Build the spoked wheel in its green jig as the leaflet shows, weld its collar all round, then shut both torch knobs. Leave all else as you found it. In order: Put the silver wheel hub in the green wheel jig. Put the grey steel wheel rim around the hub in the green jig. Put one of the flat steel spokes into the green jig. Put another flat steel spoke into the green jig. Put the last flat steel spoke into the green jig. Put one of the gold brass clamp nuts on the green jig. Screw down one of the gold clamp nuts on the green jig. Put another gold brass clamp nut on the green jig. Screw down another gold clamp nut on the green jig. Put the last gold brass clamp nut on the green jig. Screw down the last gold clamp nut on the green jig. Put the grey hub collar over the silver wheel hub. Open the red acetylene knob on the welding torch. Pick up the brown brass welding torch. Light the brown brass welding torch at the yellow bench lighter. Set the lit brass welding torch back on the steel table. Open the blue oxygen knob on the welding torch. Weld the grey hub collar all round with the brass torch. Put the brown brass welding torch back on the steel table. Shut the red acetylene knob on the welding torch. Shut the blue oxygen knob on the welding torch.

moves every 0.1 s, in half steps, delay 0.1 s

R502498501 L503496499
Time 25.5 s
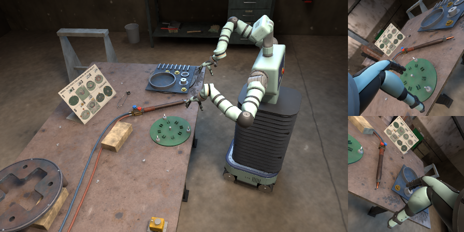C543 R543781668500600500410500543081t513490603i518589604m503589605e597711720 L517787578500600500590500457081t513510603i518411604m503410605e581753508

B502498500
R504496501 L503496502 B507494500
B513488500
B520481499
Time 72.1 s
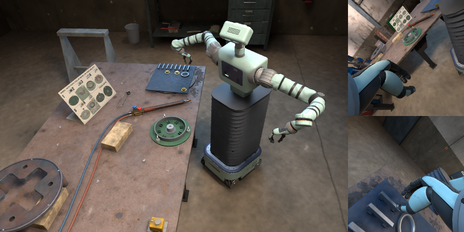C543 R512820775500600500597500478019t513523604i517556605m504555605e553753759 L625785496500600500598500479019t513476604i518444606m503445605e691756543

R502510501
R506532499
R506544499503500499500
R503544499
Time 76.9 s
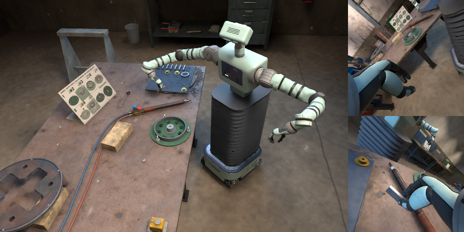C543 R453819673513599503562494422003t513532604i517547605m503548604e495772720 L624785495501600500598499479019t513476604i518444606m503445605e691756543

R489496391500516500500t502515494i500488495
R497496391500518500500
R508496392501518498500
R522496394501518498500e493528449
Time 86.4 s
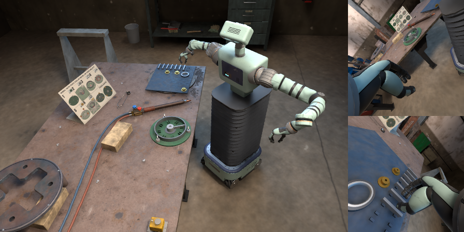C543 R503819777500600500403500523020t513523604i518555605m503556605e592777744 L625785495500600500598500479019t513476604i518444606m503445605e691756543

hold
hold
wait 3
R498498499
R497498498
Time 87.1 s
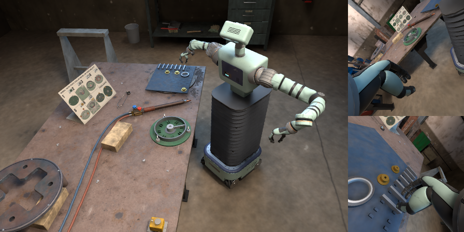C543 R503820777500600500403500523020t513523604i518555605m503556605e592778744 L625785495500600500598500479019t513476604i518444606m503445605e691756543

hold
hold
hold
R497522501
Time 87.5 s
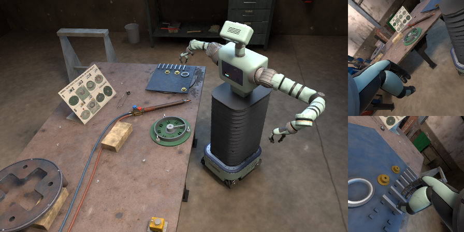C543 R503820777500600500403500523020t513523604i518555605m503556605e592778744 L625785495500600500598500479019t513476604i518444606m503445605e691756543

R496546499497498501500
R496550499
R497544501t500502500i500498500m500498500
R500534500t500505500i500495500m500496500e493526486
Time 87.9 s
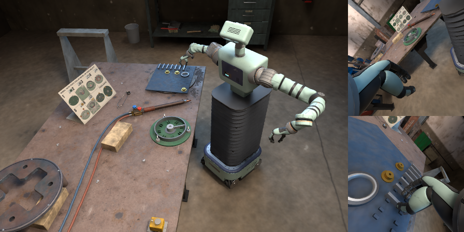C543 R503830777500600499402500522019t513523604i518555605m503555605e590783742 L625785496500600500598500479019t513476604i518444606m503445605e691756543

R498526499m500496500
R498514499t500504500i500495500m500496500
R500502500t500504500i500495500m500496500
Rt500504500m500496500
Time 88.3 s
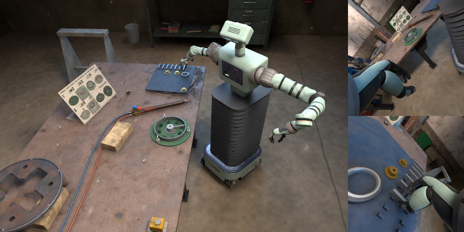C543 R503834777500600499402500522009t513528604i518549605m503550605e589786740 L625785495500600500598500479019t513476604i518444606m503445605e691755543

R499498502t499500500i500499500m501500500
Rt500507498i499496498m500499499
Rt501515494i499490496m500497498
Rt502520491i499488494m500495497
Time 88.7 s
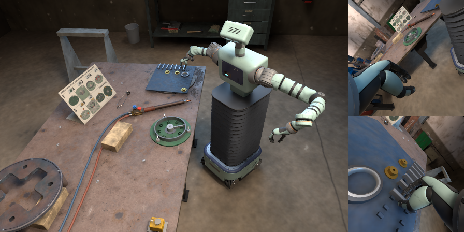C543 R503834777500600499402500522005t513531604i517547605m503548604e589786740 L625785495500600500598500479019t513476604i518444606m503445605e691755543

R500496500i499487494
R498484499t502520491i499485493m501494497
R498468499t503521491i499484493m501493498
R500460500t503522490i501483492m500493497
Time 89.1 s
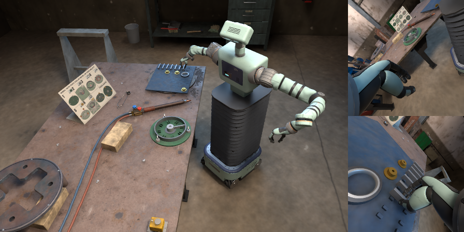C543 R502831777500600499402500522003t512532603i514547604m504547604e590784741 L625785496500600500598500479019t513476604i518444606m503445605e691755543

R500458500
R499462502t503520491i503484493m500495498
R497470501
R498484499t502518492i503485494m501496498
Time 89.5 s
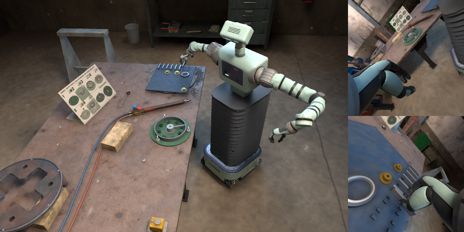C543 R502823777500600499402500522002t512532603i514547605m503547604e591779743 L625785495500600500598500479019t513476604i518444606m503445605e691755543

R500494500t502517493i502486494
Rt502516493i501487494m500496498
Rt502515494i500488495
hold
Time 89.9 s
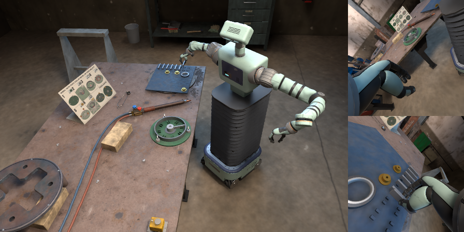C543 R503823777500600499402500522003t512532603i516547605m503548604e591779744 L625785496500600500598500479019t513476604i518444606m503445605e691755543

hold
R484484484t502515494i500489495
R468472466501502498500e486496510
R449478446503504499500e474506509
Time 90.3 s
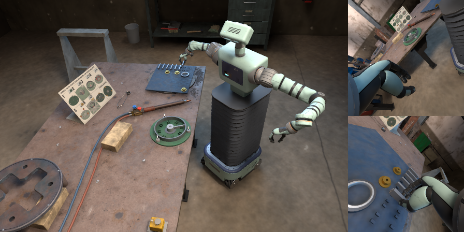C543 R499820773500600499403500523003t512532604i517546605m503548604e590778745 L625785496500600500598500479019t513476604i518444606m503445605e691755543

R435488429503504499500e462514510
R428492422503504499500e448516513
R426496421500506500500e437522511
R427498419500506500500e432524507
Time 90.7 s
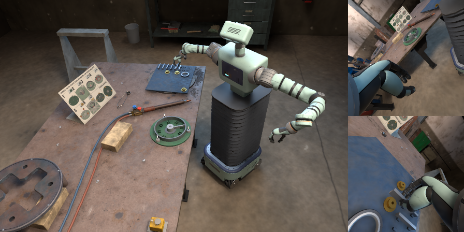C543 R484819757501600501404500527003t512532604i517547605m503548604e579782747 L625785495500600500598500479019t513476604i518444606m503445605e691756543

R427496419503506499500e423524503
R427496419503506499500
R430496418502506501500
R436496416502504501500
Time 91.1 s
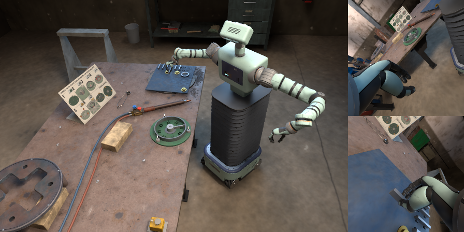C543 R468819739501600503405500531003t512532604i517547605m503548604e560787747 L625785495500600500598500479019t513476604i518444606m503445605e691755543

R443496410501504498500
R454498404501506498500
R465496399502506501500
R476496397502506501500e427530458
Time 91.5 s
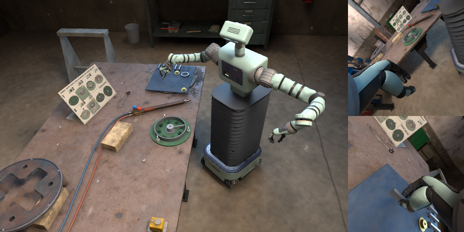C543 R457819717502600505406500535003t512532604i517546605m503548604e542792742 L624785495500600500598499479019t513476604i518444606m503445605e691755543

R484496395503506499500e431532448
R487496394501504498500
R488496393500504500500
R490498394500506500500
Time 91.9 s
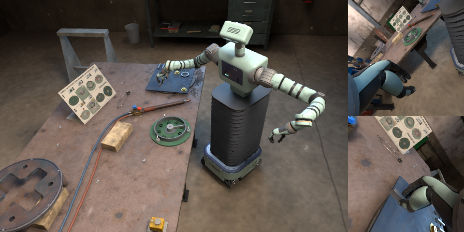C543 R453819693502600507408499539003t512532604i517546605m503548604e527799729 L624785495501600500598499479019t513476604i518444606m503445605e691755543

R490496394501506498500
R491496392501506498500
R493496393503504499500
R500496393503504499500
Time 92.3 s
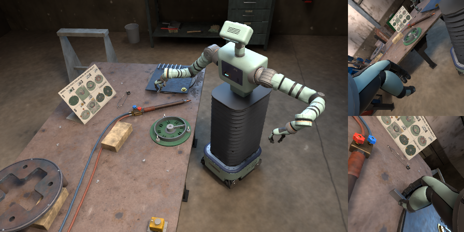C543 R451819669503600508410499543003t512532604i517546605m503548604e516807706 L624785495501600500598499479019t513476604i518444606m503445605e691755543

R510498396500506500500
R522498396500506500500
R533496399502506501500t503515494i500490496m500494497e526524373
R542496403502506501500e540518377
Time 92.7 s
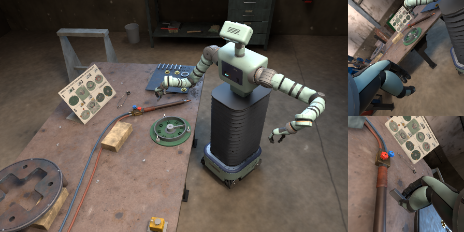C543 R455819646504599509412499548003t512532604i517546605m503548604e517812678 L625785495501600500598499479019t513476604i518444606m503445605e691755543

R550498406503506499500e547508389
R553498408503504499500e548500397
R553498408503504499500e545492409
R553498408502506501500e538484419
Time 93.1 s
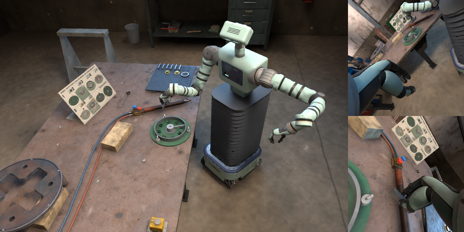C543 R466819624504599512414498551003t513531604i519547605m503547604e527813655 L625785495500600500598500479019t513476604i518444606m503445605e691756543

R552498410502506501500e534478429
R547500416503506499500e529476435
R543502426
R535508442500502500500
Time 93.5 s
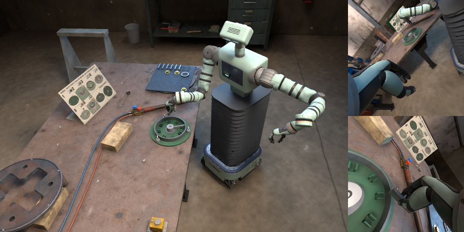C543 R476819605505599514416496555003t513531604i519547605m503547604e534808641 L625785495500600500598500479019t513476604i518444606m503445605e691756543

R526512455500504500500
R517516471e499492487
R511520483
R503520495
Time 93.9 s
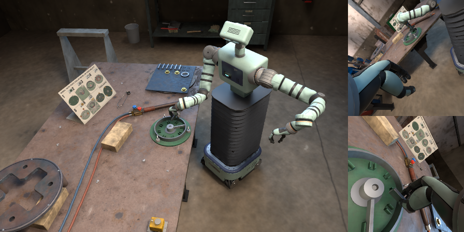C543 R481824597505599514417496556003t513531604i519547605m503547604e535806638 L625785495500600500598500479019t513476604i518444606m503445605e691756543

R500516500
R501508503
hold
hold
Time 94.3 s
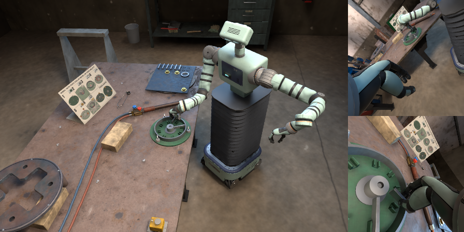C543 R481826597505599514417496556003t513531604i519547605m503547604e535807639 L625785495500600500598500479019t513476604i518444606m503445605e691756543

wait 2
R502496504
hold
R502496504
hold
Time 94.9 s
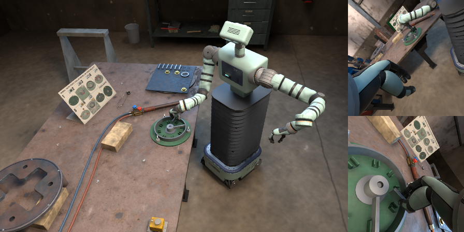C543 R481826597505599514417496556003t513531604i519547605m503547604e535807639 L625785495500600500598500479019t513476604i518444606m503445605e691756543

R501496503
Rt502514495m501494497
R498498503504502498500
R498502503511502491500
R499508502511500491500
R501514503507500497500
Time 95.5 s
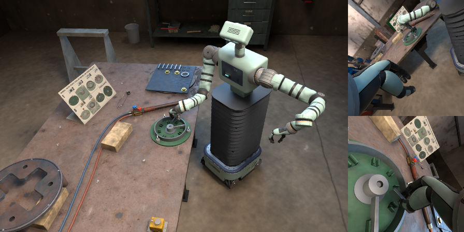C543 R481827597509598519418497557003t513531604i519546605m503547604e535805636 L625785495500600500598500479019t513476604i518444606m503445605e691756543

R499512502
R496506499
R497502498493500503500e485502512
R501502503484500509500e484516530
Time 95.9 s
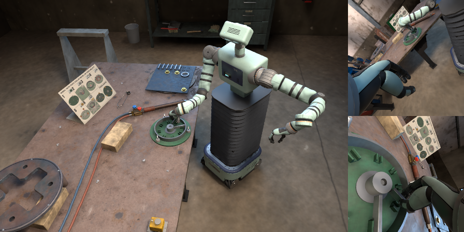C543 R480830597509598520418496557003t513531604i519546605m503547604e533805638 L625785495500600500598500479019t513476604i518444606m503445605e691756543

R503506507480500511500
R504510508484500509500
R503512507489500505500e488510528
R501514506e484504520
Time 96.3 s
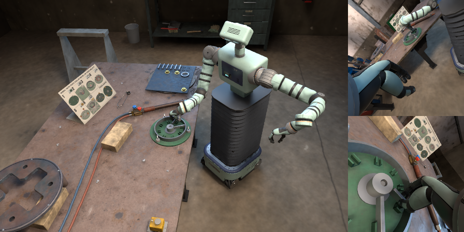C543 R481832597502600509418497557003t513531604i519546605m503547604e531809645 L625785495500600500598500479019t513476604i518444606m503445605e691756543

R502516504e487502513
R502516504500500500500e489500509
R501510503e491500506
R501502503
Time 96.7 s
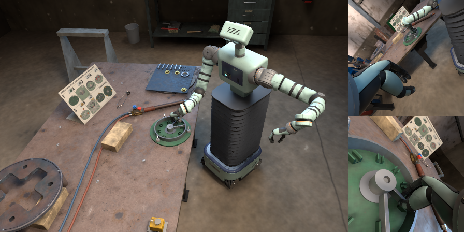C543 R481836597501600508418497557003t513531604i519546605m503547604e528810648 L625785495500600500598500479019t513476604i518444606m503445605e691755543

hold
hold
Rt501508498i499495499m500497499
R501496503t501500500i500499500m500499500
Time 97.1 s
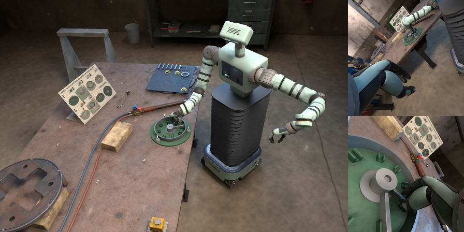C543 R481837597502600508418497557004t513530604i518546605m503547604e528810648 L625785495500600500598500479019t513476604i518444606m503445605e691756543

Rt500499500i500501500m500501500
R501494503t500499500i500502500m500502500
R501474503t500499500i500503500m500503500
R500446500t500498500i500503500m500503500
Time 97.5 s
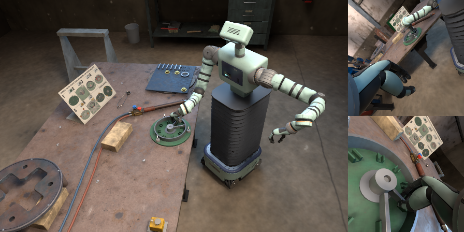C543 R481834597502600507418497557008t513528605i518548605m503548604e529810647 L625785495500600500598500479019t513476604i518444606m503445605e691756543

R500424500t500495500i500506500m500505501
R501414503i500506500m500505501
R502436504m500505501
R502472504i499503500
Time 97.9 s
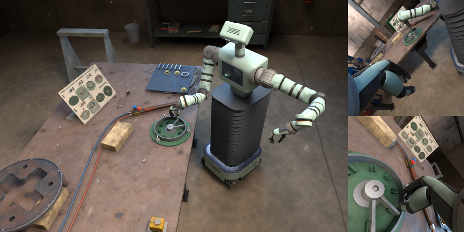C543 R481819597502600507418498557018t513524605i518554605m503554605e536807638 L625785495500600500598500479019t513476604i518444606m503445605e691756543

hold
hold
hold
hold
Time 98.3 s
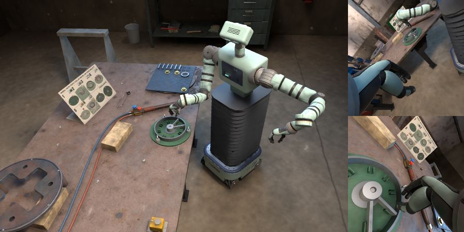C543 R481818597502600507418497557019t513523605i518556605m503555605e537806638 L624785495500600500598500479019t513476604i518444606m503445605e691756543

R486498527t499500500
R473498554500498500500
R463498576498494499500
R454498589497494501500
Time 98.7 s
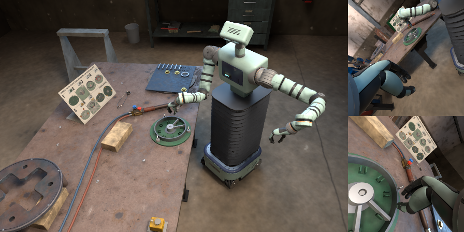C543 R476818607502600507417498555020t512523605i518556605m503555605e534810645 L625785495500600500598500479019t513476604i518444606m503445605e691756543

R452498596499494502500
R452498596500494500500
R452498596500494500500
R451496597500496500500
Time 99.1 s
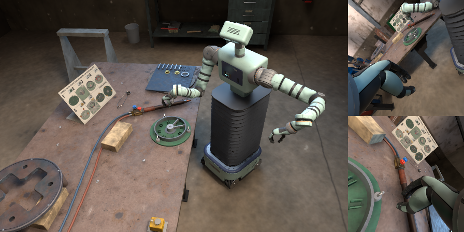C543 R465818628501600506414498551020t512523605i518556605m503555605e527815661 L625785495500600500598500479019t513476604i518444606m503445605e691756543

R451496597500496500500
R452498598500494500500
R460498601497494501500e474496596
R466498603497494501500e481492603
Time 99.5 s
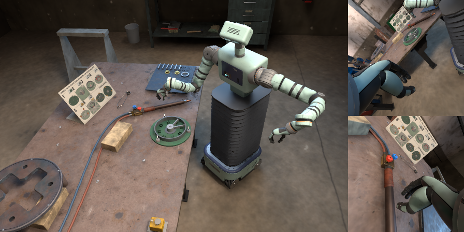C543 R455818650501600505412499548020t512523605i518556605m503555605e521815680 L625785495500600500598500479019t513476604i518444606m503445605e691756543

R477498605500494500500e492488601
R486498606500494500500e505486603
R495498608499496502500e518484602
R501498609497496501500e528480601
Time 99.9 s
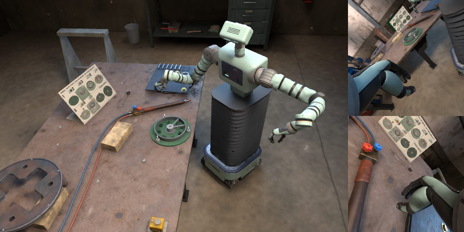C543 R451818674501600505410499544020t512523605i518556605m503555605e522812703 L625785495500600500598500479019t513476604i518444606m503445605e691756543

R505498610498494499500e533474600
R508498609500494500500
R508498609500494500500
R506498608499494502500
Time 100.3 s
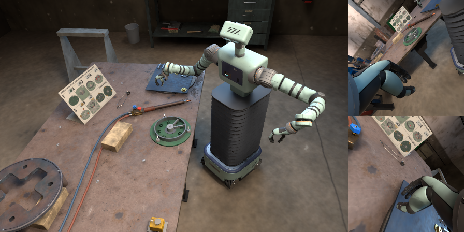C543 R453818698501600504408499539020t512523605i518556605m503555605e531805724 L625785495500600500598500479019t513476604i518444606m503445605e691756543

R507498607499496502500
R511498609498496499500
R516498608500494500500
R524498603499494502500
